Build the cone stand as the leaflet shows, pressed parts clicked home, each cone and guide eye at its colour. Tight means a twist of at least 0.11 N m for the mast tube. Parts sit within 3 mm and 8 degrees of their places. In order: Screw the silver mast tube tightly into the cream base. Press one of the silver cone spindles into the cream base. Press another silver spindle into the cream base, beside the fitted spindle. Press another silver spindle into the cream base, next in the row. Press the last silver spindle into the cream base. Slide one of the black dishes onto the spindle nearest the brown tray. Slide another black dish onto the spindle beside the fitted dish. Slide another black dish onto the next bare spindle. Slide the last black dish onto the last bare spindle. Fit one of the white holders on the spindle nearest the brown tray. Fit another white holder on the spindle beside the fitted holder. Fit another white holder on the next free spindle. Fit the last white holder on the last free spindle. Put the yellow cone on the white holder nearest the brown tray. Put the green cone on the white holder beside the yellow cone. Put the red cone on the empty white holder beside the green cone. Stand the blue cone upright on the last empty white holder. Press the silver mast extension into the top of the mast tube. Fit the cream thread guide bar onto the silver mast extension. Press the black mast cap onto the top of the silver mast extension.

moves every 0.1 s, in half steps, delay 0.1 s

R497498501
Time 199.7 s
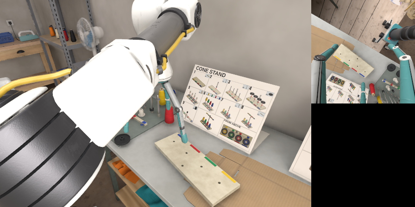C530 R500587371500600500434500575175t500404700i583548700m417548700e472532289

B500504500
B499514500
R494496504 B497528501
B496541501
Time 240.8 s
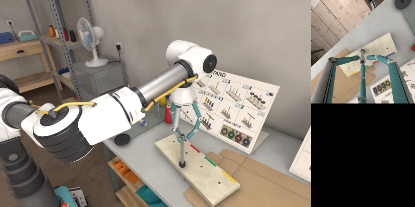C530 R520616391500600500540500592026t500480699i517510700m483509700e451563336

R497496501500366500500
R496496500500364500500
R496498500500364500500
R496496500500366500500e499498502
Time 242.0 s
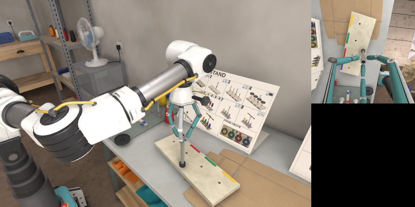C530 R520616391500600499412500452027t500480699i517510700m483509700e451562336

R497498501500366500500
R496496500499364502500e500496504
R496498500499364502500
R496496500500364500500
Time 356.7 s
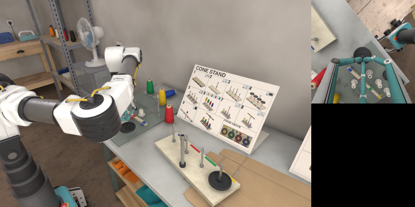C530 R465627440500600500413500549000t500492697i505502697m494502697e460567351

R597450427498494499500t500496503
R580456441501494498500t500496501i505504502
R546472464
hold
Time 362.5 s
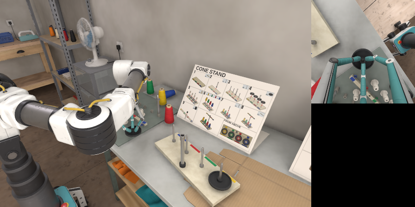C530 R469640437500600500411500545014t500485698i511507698m490507698e459571349

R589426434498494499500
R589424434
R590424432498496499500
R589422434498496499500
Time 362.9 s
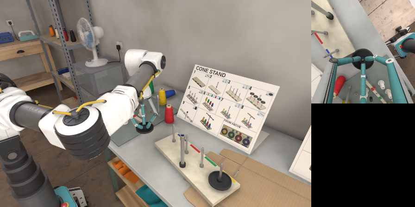C530 R485628426500600500409500542014t500485698i511507698m489507698e456569343

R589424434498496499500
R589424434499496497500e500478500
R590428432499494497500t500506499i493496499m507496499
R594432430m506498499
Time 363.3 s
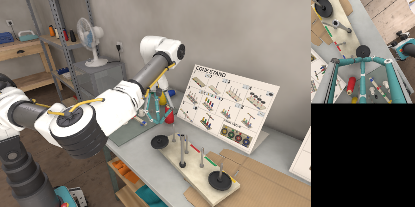C530 R501615415499600500408500540000t500492696i505502695m495502695e455566342

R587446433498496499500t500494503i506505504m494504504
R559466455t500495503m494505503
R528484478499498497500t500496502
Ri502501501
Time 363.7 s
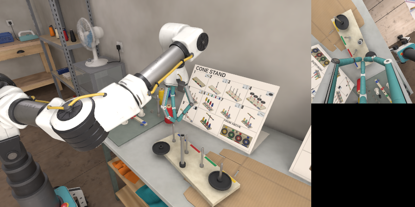C530 R516606404499600500407499538008t500488699i509505699m491505699e457563345

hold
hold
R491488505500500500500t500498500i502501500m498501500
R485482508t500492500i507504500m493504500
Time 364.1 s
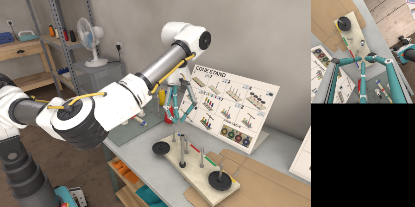C530 R517605403500600499407501537012t500487700i511506700m490506699e457563345

R472500517t500489500i509505500m490505500
R461530526500502500500i507504500
R449564533
R440584538
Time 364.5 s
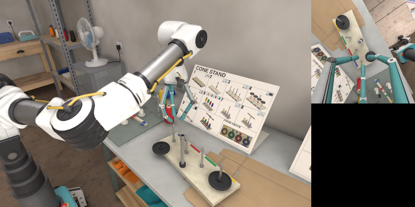C530 R513607406500600499407501538033t500476700i520511700m480511700e456564343

R436596540502502501500
R438602541502504501500
R449602533
R464596525
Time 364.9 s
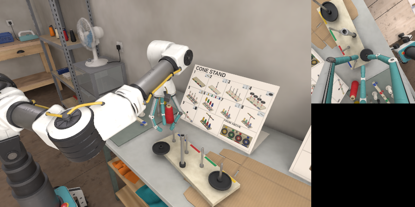C530 R504622412500600499408501539034t500476700i520512700m479512700e454568341

R478580514
R487564505
R493544501
R496530500
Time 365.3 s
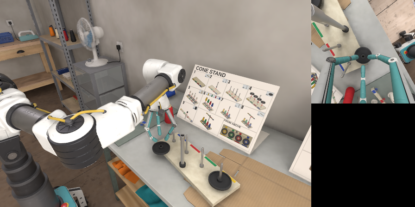C530 R500637415500600499408500540034t500476700i520512700m479512700e454571339

R497518501
R497512501
hold
hold
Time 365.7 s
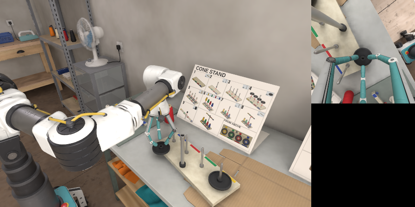C530 R499642415500600500408500540034t500476700i520512700m479512700e453572339

hold
hold
R496510503
R496524503
R496534503
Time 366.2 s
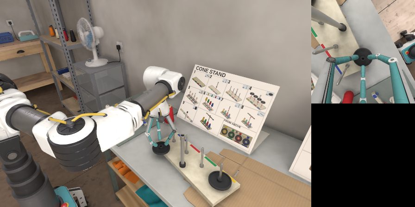C530 R499643415500600500408500540034t500476700i520512700m479512700e453572339

R497534501
R497522501
hold
hold
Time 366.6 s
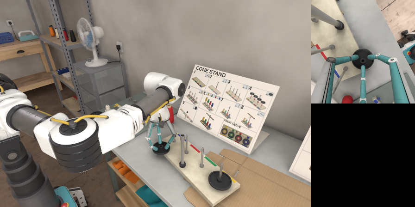C530 R499648416500600500408500540034t500476700i520512700m479512700e454573339

hold
R497484501501498498500
R497472501
R497464501
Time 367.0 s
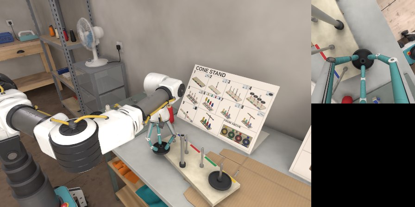C530 R499648416500600500408500539034t500476700i520512700m479512700e453573339

R496466500500498500500
R497474501
R497480501
hold
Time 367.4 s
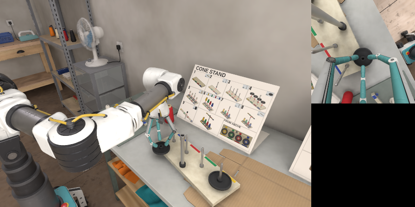C530 R499643416500600500408500538034t500476700i520512700m479512700e453572339

hold
hold
hold
R498510499
R498522499499500502500
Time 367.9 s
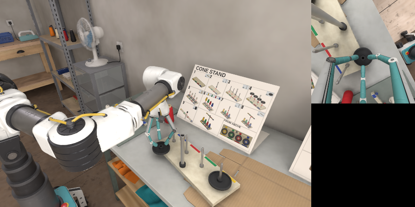C530 R499643416500600500408500538034t500476700i520512700m479512700e453572339

R498534499e500502500
R498534499
R496522498
hold
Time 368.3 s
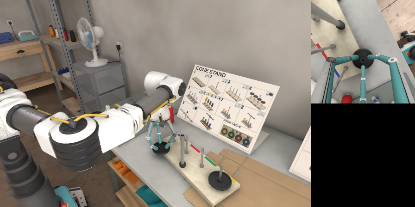C530 R499648415499600500408500538034t500476700i520512700m479512700e454573339

hold
R497498501
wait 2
Rt500506500i495497500m505497500
Rt500511500i491495500m510495500
Rt500506498i492495497m508496497
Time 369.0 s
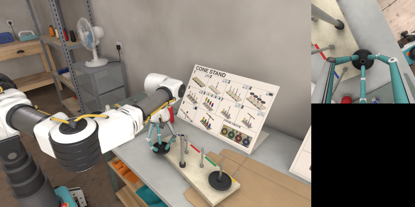C530 R499649415500600500408500538032t500477700i519511700m480511700e454573339

Rt500513496i483490494m517491494
Rt500518493i477487490m522487490
Ri480489492m520488492
R497490501
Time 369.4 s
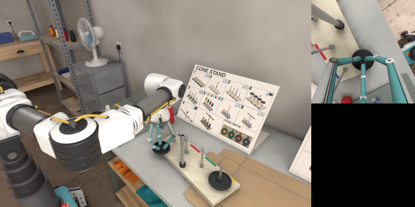C530 R499649415499600500408500538013t500486698i511506698m489507698e454573339

R497478501i481488492m519487492
R497468501
R496466500
R496472500
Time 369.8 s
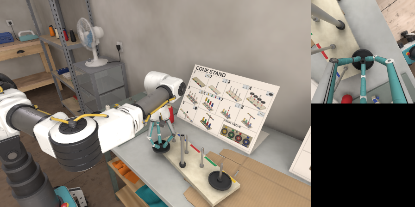C530 R500646416500600500408500538013t500486698i510506698m489507698e454572339

R497480501
R497486501
hold
hold
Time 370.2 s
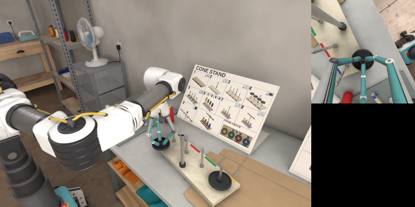C530 R499643416500600500408500538013t500486698i510506698m489507698e454572339

Ri481487492m518486492
hold
hold
R498480499
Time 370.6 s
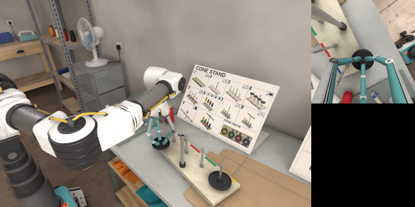C530 R499643416499600500408500538013t500486698i510506698m489507698e454572339

R498464499
R499446497
R502436496
R508428493
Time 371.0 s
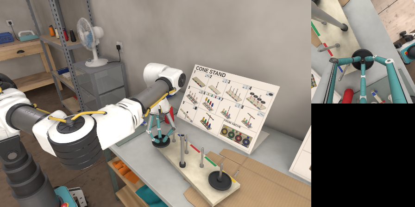C530 R500637415500600500408500538013t500486698i510506698m489506698e454571339

R517422488500498500500
R529410476t500516495i482486492
R542398467
R556392458498498499500
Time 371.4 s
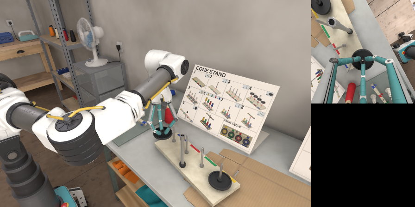C530 R503625413500600500407500538013t500486698i510506698m489506698e454569340

R565394452e513470524
R576410443496496498500e514468527
R587428435t500517494m517486492
R595456428
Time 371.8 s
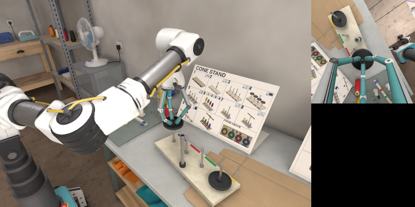C530 R514608405500600500407500537013t500485698i511505698m489506698e456564344

R597482427499498497500
R584514436499496497500
R567536448
R545556466
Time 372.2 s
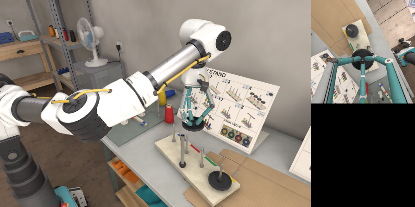C530 R531604393499600500406499535013t500485698i510505698m489506698e459561349

R528564478497500496500
R512566488
R503560495
R499548497
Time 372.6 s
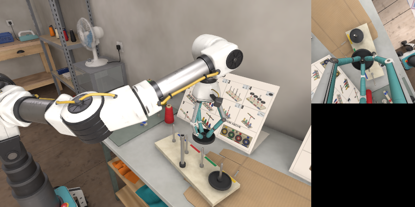C530 R538616388500600498406501534013t500485698i510505698m489506698e459564350

R496534498
R496520500
R496512503
R496504503
